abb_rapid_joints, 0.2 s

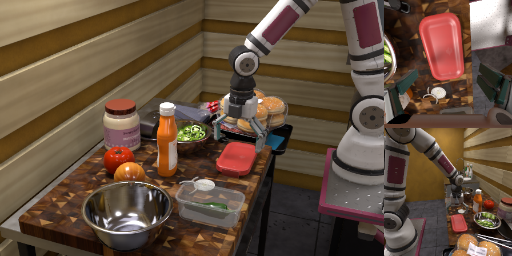R joints 1 12 23 129 -7 40 -53, 625 121 117, 0 1 -100, -98 17 0, 120. Torso joints 404. Camera 391 1213 691, 29 -85 -43, -94 -33 2
MoveAbsJ [1.1,12.1,23.4,129.0,-7.4,40.0,-52.5], vmax, fine, tool0;
g_MoveTo 120.0;
Set_torso [404.2];

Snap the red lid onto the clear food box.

MoveAbsJ [5.2,13.3,23.3,131.2,-9.4,36.9,-63.9], vmax, fine, tool0;
